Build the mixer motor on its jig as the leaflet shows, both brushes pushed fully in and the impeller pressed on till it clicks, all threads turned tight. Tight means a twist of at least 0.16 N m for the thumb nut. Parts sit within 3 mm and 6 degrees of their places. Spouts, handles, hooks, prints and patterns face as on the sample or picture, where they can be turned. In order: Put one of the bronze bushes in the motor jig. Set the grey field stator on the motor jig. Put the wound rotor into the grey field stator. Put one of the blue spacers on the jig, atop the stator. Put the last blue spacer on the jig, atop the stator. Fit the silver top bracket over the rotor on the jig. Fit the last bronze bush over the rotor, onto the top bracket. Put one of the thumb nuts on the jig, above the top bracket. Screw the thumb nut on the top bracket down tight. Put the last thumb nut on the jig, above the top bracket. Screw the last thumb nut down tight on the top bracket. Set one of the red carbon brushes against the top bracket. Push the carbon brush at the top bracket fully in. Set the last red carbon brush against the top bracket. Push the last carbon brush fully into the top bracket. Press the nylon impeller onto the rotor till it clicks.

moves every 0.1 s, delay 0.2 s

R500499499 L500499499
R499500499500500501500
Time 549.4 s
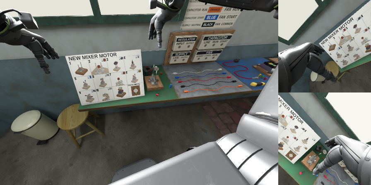C549 R517540357500600500469500595081t513490603i518589604m503590605r489590602l476588586e588508295 L424545321500600500531500405081t513510603i518411604m503410605r489410602l476412586e391506233

R495501497498500504500
R488502495495501510500e500503503
R479503493490502519500e500504504
R470502491485504528500e501506505
R462499490479507537500e502509507
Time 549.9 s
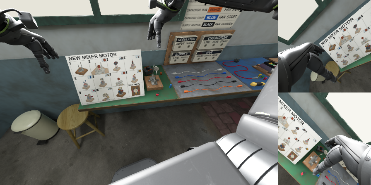C549 R514541356493600497470501595081t513490603i518589604m503590605r489590602l476588586e588509296 L424545321500600500531500405081t513510603i518411604m503410605r489410602l476412586e391506234

R456491491474511545500e502511508
R454481495468516553500e503514509
R457468504462521561500e504516510
R465456517455527567500e505518511
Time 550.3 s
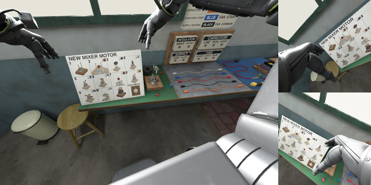C549 R500540353453585477475512596081t513490603i518589604m503590605r489590602l476588586e589511298 L424545321500600500531500405081t513510603i518411604m503410605r489410602l476412586e391506233

R480448535449533571500e505520511
R501446556442539574500e505521511
R525452575435544577500e505521510
R549465589428548580500
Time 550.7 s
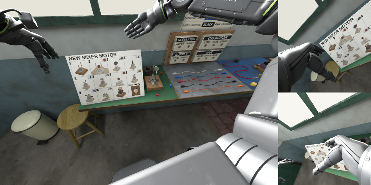C549 R488524359405515473482545588081t513490603i518589604m503590605r489590602l476588586e590517301 L424545321500600500531500405081t513510603i518411604m503410605r489410602l476412586e391506233

R570488595422550583500
R586517592419551585500
R595549580418552585500
R596577560420553584500
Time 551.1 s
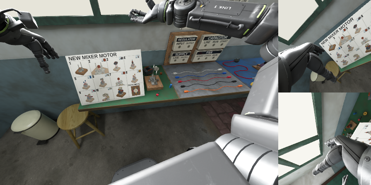C549 R503511389434439544460578547081t513490603i518589604m503590605r489590602l476588586e592523304 L424545321500600500531500405081t513510603i518411604m503410605r489410602l476412586e391506233

R589593535423554585500
R575593511429554585500e503517506
R558585492436553583500e503514504
R541572479444552577500e503511502
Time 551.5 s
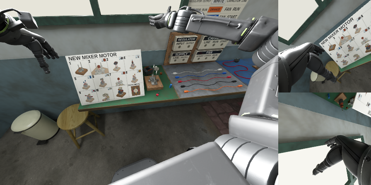C549 R537535411523490597414544526081t513490603i518589604m503590605r489590602l476588586e593529306 L424545321500600500531500405081t513510603i518411604m503410605r489410602l476412586e391506233

R527560471450550569500e503509501 L500500498
R515547468455547560500e502508502
R507536469461543551500e502507501
R503525473467537542500e502506501
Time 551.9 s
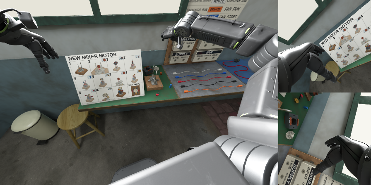C549 R551562404541574553423496564081t513490603i518589604m503590605r489590602l476588586e595532306 L424545321500600500531500405081t513510603i518411604m503410605r489410602l476412586e391506233

R502516478474531533500e502505500
R503509484481524525500
R502504490488517517500
R501501494493509510500
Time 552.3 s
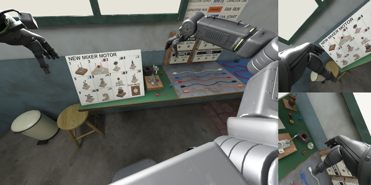C549 R552571394511599509459496591081t513490603i518589604m503590605r489590602l476588586e596534305 L424545321500600500531500405081t513510603i518411604m503410605r489410602l476412586e391506233

R500500497497504504500
hold
hold
hold
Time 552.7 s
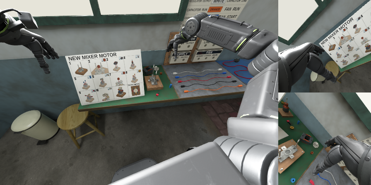C549 R552572392500600500469500595081t513490603i518589604m503590605r489590602l476588586e596535305 L424545321500600500531500405081t513510603i518411604m503410605r489410602l476412586e391506233

hold
hold
R500498498
R500498497
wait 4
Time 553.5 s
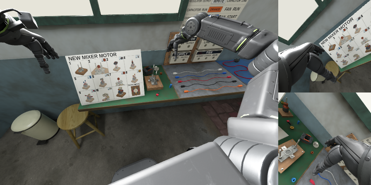C549 R552572392500600500470500595081t513490603i518589604m503590605r489590602l476588586e597535305 L424545321500600500531500405081t513510603i518411604m503410605r489410602l476412586e391506233

R500497499 L500498499
R500492499e498492501 L500493499e500493501
R499485499e498485501 L500485499e500486501
R499477498e498478501 L499477498e500478501
R499470498e498474501 L499470498e501474501
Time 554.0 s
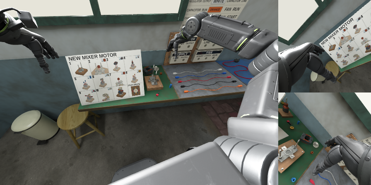C549 R552572392500600500470500595081t513490603i518589604m503590605r489590602l476588586e597534305 L424545321500600500531500405081t513510603i518411604m503410605r489410602l476412586e391505233

R500466498e498472501 L499467498e501473501
R500469499e498472501 L500470499e501473502
R500472499e498473501 L500473499e500473502
R500472499e498472501 L500472499e500473502
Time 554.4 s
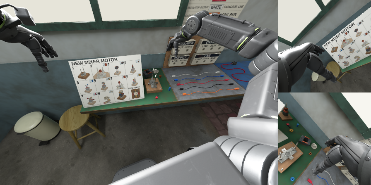C549 R552570392500600500470500595081t513490603i518589604m503590605r489590602l476588586e596534305 L423543321500600500531500405081t513510603i518411604m503410605r489410602l476412586e391505233

R500473499e499473501 L500473499e500473501
R500472499e499473501 L500473498e500473501
R499471498e498473501 L500472498e500473501
R499472498e498473501 L500472498e500473501
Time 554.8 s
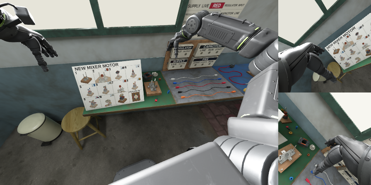C549 R552570392500600500469500595081t513490603i518589604m503590605r489590602l476588586e596534305 L424544321500600500531500405081t513510603i518411604m503410605r489410602l476412586e391505233

R499472498e498473501 L499472499e500473501
R500472499e499473501 L499473499e500473501
R500472499e499473501 L500473499e500473501
R500475499e499474501 L500475498e500474502
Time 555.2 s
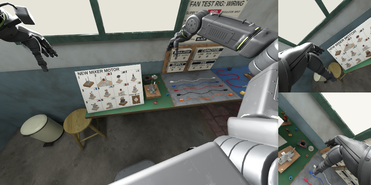C549 R552570392500600500470500595081t513490603i518589604m503590605r489590602l476588586e596534305 L423543321500600500531500405081t513510603i518411604m503410605r489410602l476412586e391505233

R500480498e499476501 L500480498e499475502
R500487498e499483501 L500487498e499483501
hold
hold
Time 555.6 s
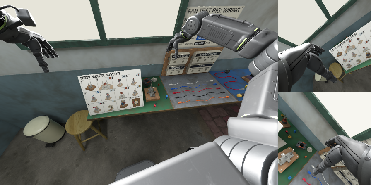C549 R552572392500600500469500595081t513490603i518589604m503590605r489590602l476588586e597534305 L424545321500600500531500405081t513510603i518411604m503410605r489410602l476412586e391505233

L499499499
hold
hold
R497503495
R493510490
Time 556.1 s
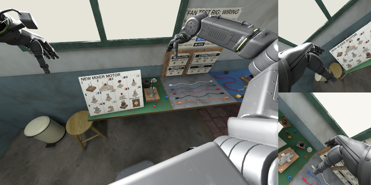C549 R552572392500600500470500595081t513490603i518589604m503590605r489590602l476588586e597534305 L424545321500600500531500405081t513510603i518411604m503410605r489410602l476412586e391506233

R486522482
R480532474
R475541466
R471547461
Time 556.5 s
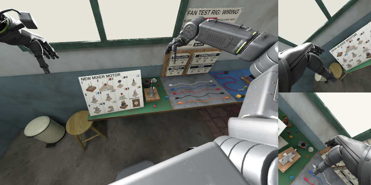C549 R548578387501600500470500595081t513490603i518589604m503590605r489590602l476588586e599536303 L423545321500600500531500405081t513510603i518411604m503410605r489410602l476412586e391506233

R469549459
R469550458e502510501
R470548459e498509504
R473544462e497508505
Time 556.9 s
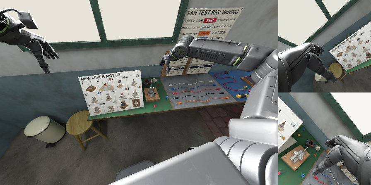C549 R539594375501600501470500595081t513490603i518589604m503590605r489590602l476588586e601540302 L423545321500600500531500405081t513510603i518411604m503410605r489410602l476412586e391506233

R478534470
R485524478
R491513487
R496506493
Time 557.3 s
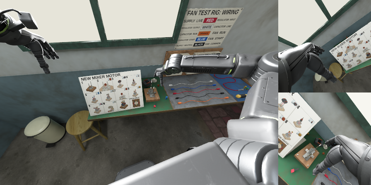C549 R531607365501600500470500595081t513490603i518589604m503590605r489590602l476588586e601543304 L424545321500600500531500405081t513510603i518411604m503410605r489410602l476412586e391506233

hold
hold
hold
hold
B505500498
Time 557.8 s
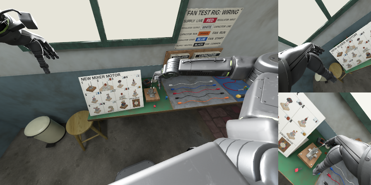C549 R530608363500600500470500595081t513490603i518589604m503590605r489590602l476588586e600544304 L423545321500600500531500405081t513510603i518411604m503410605r489410602l476412586e391506233

B514499495
B524499491
B532498488
B539498485
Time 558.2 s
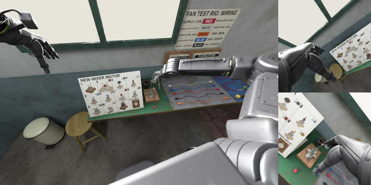C548 R530608365500600501470500595081t513490603i518589604m503590605r489590602l476588586e599544306 L423545322500600500531500405081t513510603i518411604m503410605r489410602l476412586e391506236

B546497483
B550497481
B552496480
B553496479
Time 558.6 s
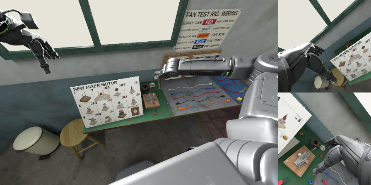C549 R530608364500600500470500595081t513490603i518589604m503590605r489590602l476588586e600544305 L423545322500600500531500405081t513510603i518411604m503410605r489410602l476412586e391506234

B552497480
B549497481
B544497483
B538498486
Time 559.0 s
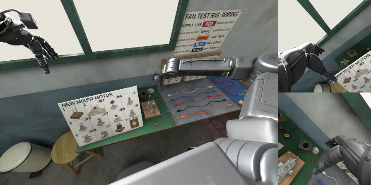C549 R530608363500600500470500595081t513490603i518589604m503590605r489590602l476588586e600544303 L424545321500600500531500405081t513510603i518411604m503410605r489410602l476412586e391506233

B530499489
B521499492
B512499495
hold
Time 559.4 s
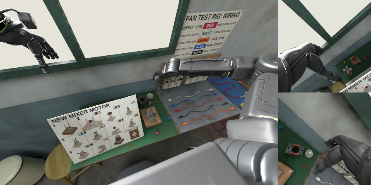C549 R530608363500600500470500595081t513490603i518589604m503590605r489590602l476588586e601543302 L424545320500600500531499405081t513510603i518411604m503410605r489410602l476412586e391505231

hold
hold
hold
hold
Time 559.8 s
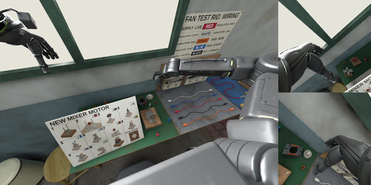C549 R530608363500600500470500595081t513490603i518589604m503590605r489590602l476588586e600544304 L424545321500600500531500405081t513510603i518411604m503410605r489410602l476412586e391506233

hold
hold
hold
hold
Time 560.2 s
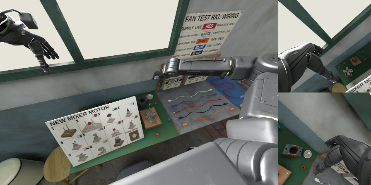C549 R530608363500600500470500595081t513490603i518589604m503590605r489590602l476588586e600544304 L424545321500600500531500405081t513510603i518411604m503410605r489410602l476412586e391506233

hold
hold
hold
Rr500499500
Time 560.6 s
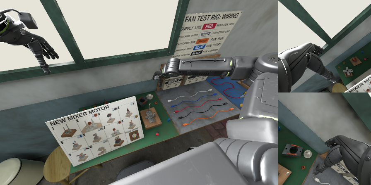C549 R530608364500600500470500595081t513490603i518589604m503590605r489590602l476588586e600544304 L423545321500600500531500405081t513510603i518411604m503410605r489410602l476412586e391506233

Ri501500500r500485501l500495502
Ri502500500m501500500r500459492l503472506
Rm502500500r502447467l506450491
Rr502463457l506452467
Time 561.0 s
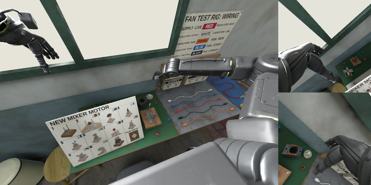C549 R530608364500600500470500595081t513490603i519589604m504590605r489572603l477579589e600544304 L424545321500600500531500405081t513510603i518411604m503410605r489410602l476412586e391506233

Rr501485464l502473462
Rr501498483l501495473
hold
Rt500502501i500495501m500498500r500500497l501501496
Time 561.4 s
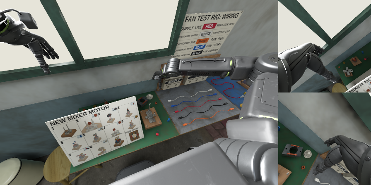C549 R530608364500600500470500595081t513489603i520589604m505590605r491534558l482532554e600544304 L423545321500600500531500405081t513510603i518411604m503410605r489410602l476412586e391506233

R501504498500499500500t500507501i500490501m500492500
R502511497501497500500t500512501i500486501m500488500
R504526497501494500500t500512501i500488500m500488500
R506539497501491501500i500489500m500488500e503522500
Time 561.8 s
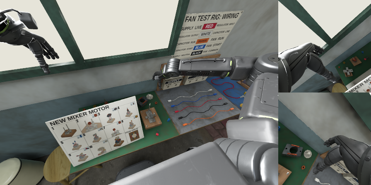C549 R530610363500600500469500595073t513495604i520579606m505582605r491534555l482533550e600544304 L424545321500600500531500405081t513510603i518411604m503410605r489410602l476412586e391506233

R509552497501489501500t500504499i500489500m500488500e503526500
R510560497502487501500t500503498i500490500m500488500e502527501
R511565496502486501500t500508499i500495500m500495500e497524503
R511566496502485501500t500510500i500497500m500495500
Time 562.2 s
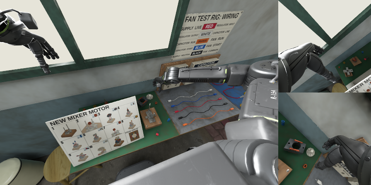C549 R533625363500600501458499591049t513504605i520565606m505567605r491534555l482533550e601551304 L423545321500600500531500405081t513510603i518411604m503410605r489410602l476412586e391506233

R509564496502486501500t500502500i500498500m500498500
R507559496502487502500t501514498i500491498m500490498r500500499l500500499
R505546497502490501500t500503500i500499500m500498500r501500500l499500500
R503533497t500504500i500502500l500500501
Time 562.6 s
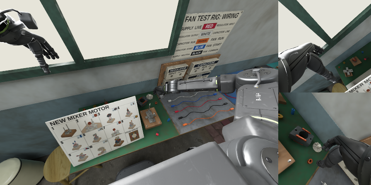C549 R536648362498600504443496582030t513516604i520558605m505559605r491534555l482533550e599560306 L423545321500600500531500405081t513510603i518411604m503410605r489410602l476412586e391506233

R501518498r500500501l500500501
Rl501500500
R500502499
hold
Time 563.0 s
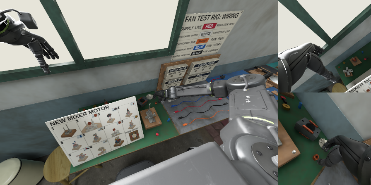C549 R536654362498600504440495580032t513517604i520562605m505561605r492534556l482533550e598565306 L424545321500600500531500405081t513510603i518411604m503410605r489410602l476412586e391506233

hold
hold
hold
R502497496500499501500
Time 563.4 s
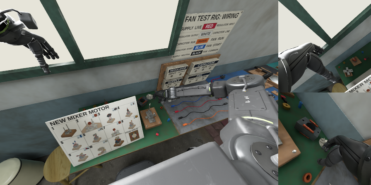C549 R536655362498600504440495580032t513517604i520562605m505561605r492533556l482533550e598565306 L423545321500600500531500405081t513510603i518411604m503410605r489410602l476412586e391506233

R504494491501498501500
R510490483501497501500
R514487475501495501500
R519487472501494501500
R521491473500493500500
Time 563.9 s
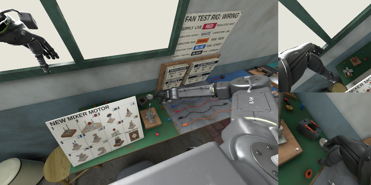C549 R539652358496600505438494578032t513517604i520562605m505561605r492533556l482533550e602563302 L424545321500600500531500405081t513510603i518411604m503410605r489410602l476412586e391506233

R518500480499493500500
R513508487498494499500
R507513493e500506499
R503513496499497499500
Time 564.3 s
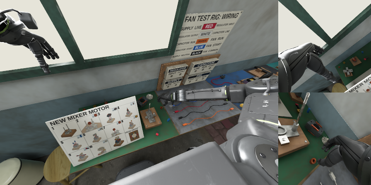C549 R545651351496600505432494573032t513517604i520562605m505561605r492533556l482533550e607561297 L423545321500600500531500405081t513510603i518411604m503410605r489410602l476412586e391506234

R500509497
R500504498
hold
hold
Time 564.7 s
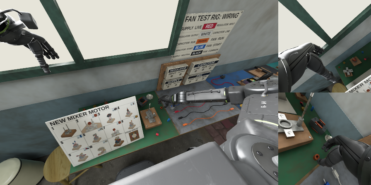C549 R546655350497600504430495571032t513517604i520562605m505561605r492533556l482533550e607563297 L423545321500600500531500405081t513510603i518411604m503410605r489410602l476412586e391506233

hold
R499505499
R499510500
R500515499
R500517499500501501500t499503500i500498500m500497500
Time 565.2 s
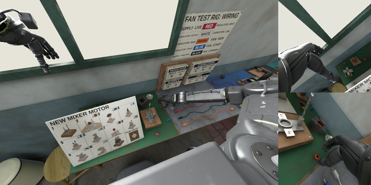C549 R546656350497600504430495571032t513517604i520562605m505561605r492533556l482533550e607564298 L423545321500600500531500405081t513510603i518411604m503410605r489410602l476412586e391506233

R500516499t499505500i500495500m500495500
R499513499m500495500
Rt500504500i500495500m500495500
Rt500504500i500495500m500495500
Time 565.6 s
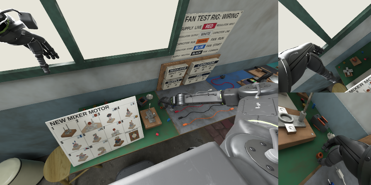C549 R546661351496600503431495572026t512520604i520559605m505558605r492533556l482533550e605568298 L423545321500600500531500405081t513510603i518411604m503410605r489410602l476412586e391506233

Rt500504500i500495500m500495500
Rt500504500i500495500m500495500
Rt500499500i500495500m500495500
Rt500502500i500499500m500499500
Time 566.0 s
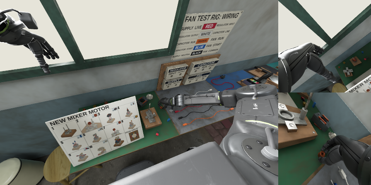C549 R545662351496600503431495572016t512524605i520553605m505552606r492533556l482533550e605569298 L423545321500600500531500405081t513510603i518411604m503410605r489410602l476412586e391506233

Rt501507498i500498499m500498498r500500499l500500499
Rt502513497i499497499m500497498r500500497l500500498
R500500499t501514496i499495498m500495498
Rt501512497i499494498m500495498l501500498
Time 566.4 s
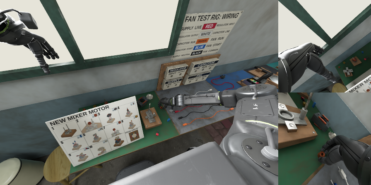C549 R545662351496600503431495572015t512524605i520552606m505551605r492533555l482533550e605569298 L423545321500600500531500405081t513510603i518411604m503410605r489410602l476412586e391506233

Rt501512497i499492498m500494498r500500498l501500498
Rr500500498
R500496499r500500498l500500498
R500490499
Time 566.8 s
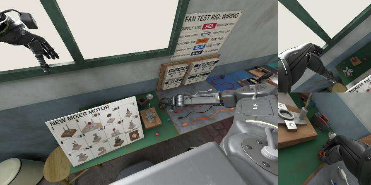C549 R546662351496600503431495572013t512526604i520552606m506550605r492533552l483533547e605569298 L423545321500600500531500405081t513510603i518411604m503410605r489410602l476412586e391506233

R499477498501499500500r500500498l500500498
R496461496
R492448492502498501500
R486440487502497502500r500501498l500501499e518478480
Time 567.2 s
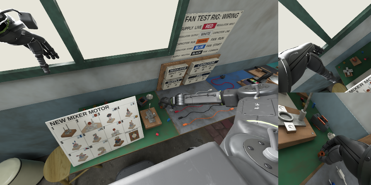C549 R545658351496600504430494572013t512525605i520552606m506550605r492533550l482533545e607565297 L423545321500600500531500405081t513510603i518411604m503410605r489410602l476412586e391506233

R480437482502495503500e518483478
R474437479501493503500e514488481
R468441475502491503500
R462448470502489503500
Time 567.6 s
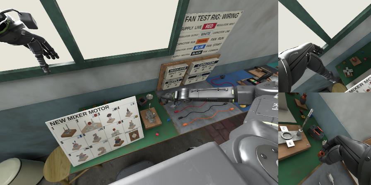C549 R540637346493600506428491568013t512525605i520552606m506550605r492534548l482534544e613558290 L423545321500600500531500405081t513510603i518411604m503410605r489410602l476412586e391506233

R460459464502488504500r500501499l500501499
R462471459502488504500
R469486461502489504500
R477502468501490504500
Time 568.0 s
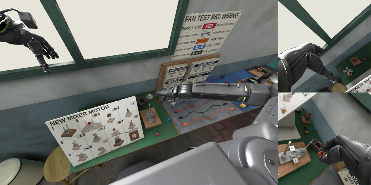C549 R529623338489599508421487560013t512525605i520552606m506550605r492535547l482534543e614556288 L423545321500600500531500405081t513510603i518411604m503410605r489410602l476412586e391506233

R486517479501492503500t502512496i499493497m499495498r499501500
R492528488
R497534494
R499537497
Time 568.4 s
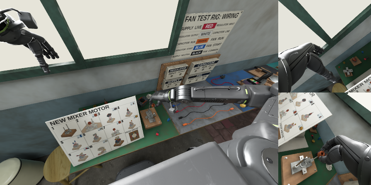C549 R522624328485599508416483551013t512526605i520552605m505550605r492535547l482535543e613558290 L423545321500600500531500405081t513510603i518411604m503410605r489410602l476412586e391506234

R500535498
R500530498
R500521499
hold
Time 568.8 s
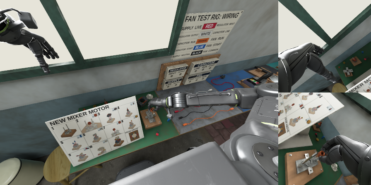C549 R521635328485599508415483550012t513526604i520552605m505549605r491536547l482535543e611562293 L423545321500600500531500405081t513510603i518411604m503410605r489410602l476412586e391506233

R500505499
hold
hold
hold
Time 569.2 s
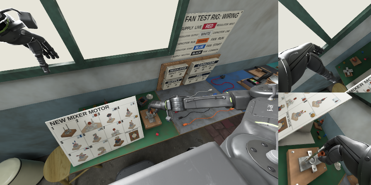C549 R521640328485598508415483550012t513526604i520552605m505549605r491536547l482535543e610564294 L423545321500600500531500405081t513510603i518411604m503410605r489410602l476412586e391506233

R500504499
R500510500
R500517500499500501500
R500521500
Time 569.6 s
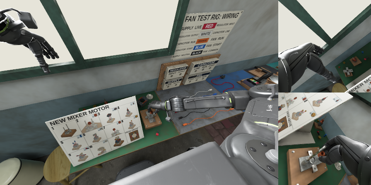C549 R521641328485598508415483550012t513526604i520552605m505549605r491536547l482535543e610565294 L423545321500600500531500405081t513510603i518411604m503410605r489410602l476412586e391506233

R500521499
R500518499
R500512499
hold
